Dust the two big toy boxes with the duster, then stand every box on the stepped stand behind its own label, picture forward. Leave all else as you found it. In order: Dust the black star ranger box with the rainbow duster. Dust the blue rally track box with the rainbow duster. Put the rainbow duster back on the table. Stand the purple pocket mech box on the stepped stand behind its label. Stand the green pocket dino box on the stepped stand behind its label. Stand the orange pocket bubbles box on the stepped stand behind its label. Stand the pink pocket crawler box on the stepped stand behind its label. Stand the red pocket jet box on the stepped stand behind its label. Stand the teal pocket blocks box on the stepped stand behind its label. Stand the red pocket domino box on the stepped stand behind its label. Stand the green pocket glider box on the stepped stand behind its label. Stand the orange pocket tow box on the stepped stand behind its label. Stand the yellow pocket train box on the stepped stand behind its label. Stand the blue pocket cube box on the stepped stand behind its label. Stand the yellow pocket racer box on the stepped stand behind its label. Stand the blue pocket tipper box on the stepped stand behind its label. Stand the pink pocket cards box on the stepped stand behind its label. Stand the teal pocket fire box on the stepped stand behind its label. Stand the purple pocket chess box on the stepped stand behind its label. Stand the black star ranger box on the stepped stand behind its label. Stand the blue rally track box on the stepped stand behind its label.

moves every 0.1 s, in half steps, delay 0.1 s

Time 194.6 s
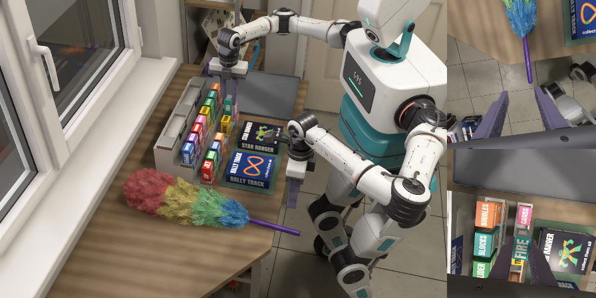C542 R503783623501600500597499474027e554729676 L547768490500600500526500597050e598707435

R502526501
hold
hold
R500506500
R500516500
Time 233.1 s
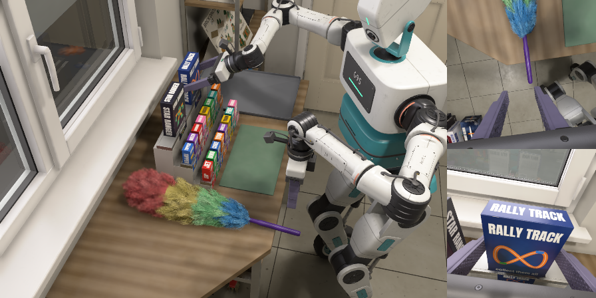C542 R466757623416549522525500597119e553718677 L547768490500600500526500597050e598707435

R500508500
R500502500
hold
hold
R500502500500500500509
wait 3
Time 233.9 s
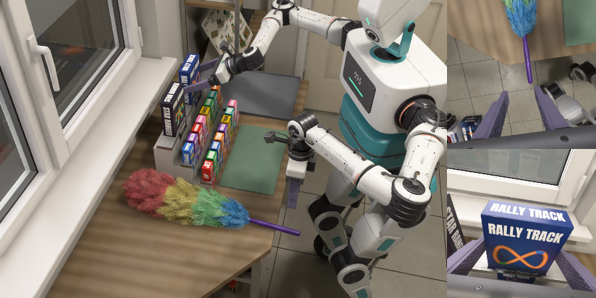C542 R466758623415549522525500597119e553719677 L547768490500600500526500597050e598707435

hold
hold
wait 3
R517484494
R536466491
R545450487
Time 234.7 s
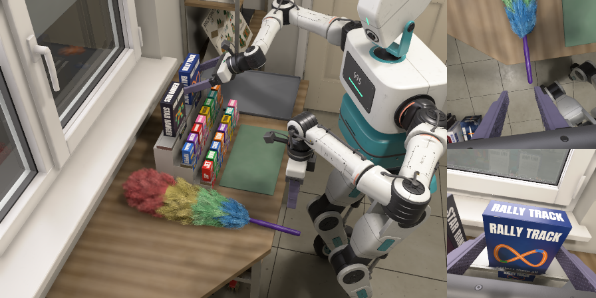C542 R468756623416549522525500597128e554719677 L547768490500600500526500597050e598707435

R546442486
R540446484500500496500
R536458479499500490500
R556482461494502483500e478472478
R583504443492502474500e466478463
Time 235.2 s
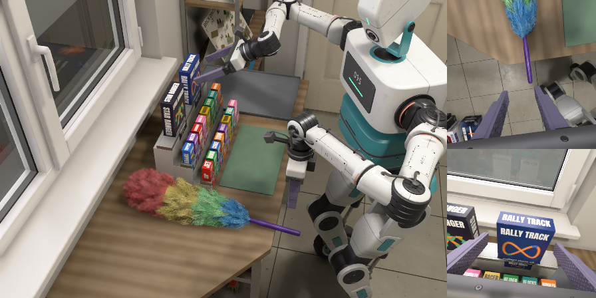C542 R480743618418553521525500597128e553714677 L547768490500600500526500597050e598707435

R599514431492500470500e460478450
R605520425492500467500e460460446
R604520427491500464500e468438444
R601518432492500467500e479424445
R584516445493500473500e490430454
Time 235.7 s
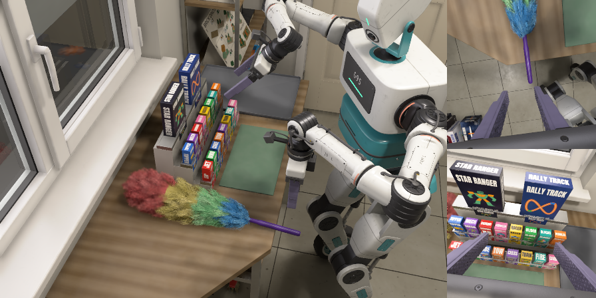C542 R507747599437576516525500597128e544703664 L547768490500600500526500597050e598707435

R561516460493500480500e498446468
R535528477497502486500e495476481
R516536489
R505526496498500496500
hold
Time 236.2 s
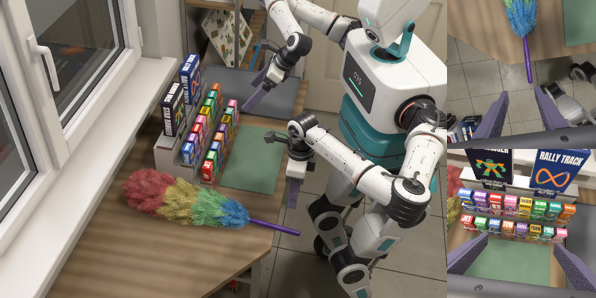C542 R519754591447584515526499597128e542693655 L547768490500600500526500597050e598707435

hold
hold
hold
hold
hold
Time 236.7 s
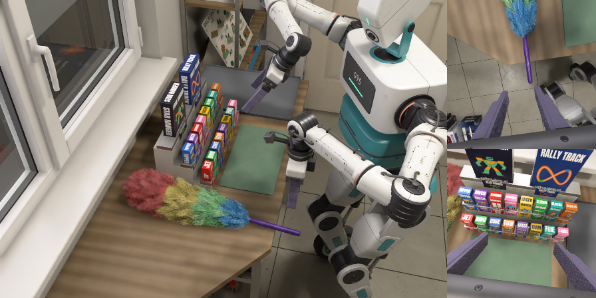C542 R519754592448584514525500597128e542694656 L547768490500600500526500597050e598707435

hold
hold
hold
hold
hold
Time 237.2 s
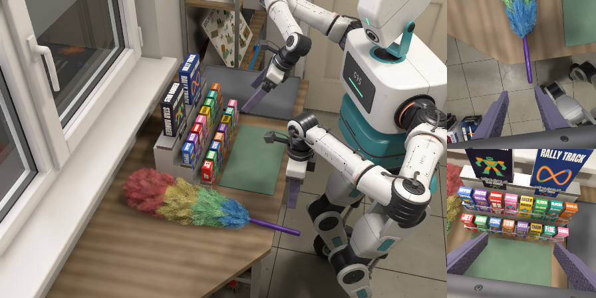C542 R519754592448584514525500597128e542694656 L547768490500600500526500597050e598707435

done
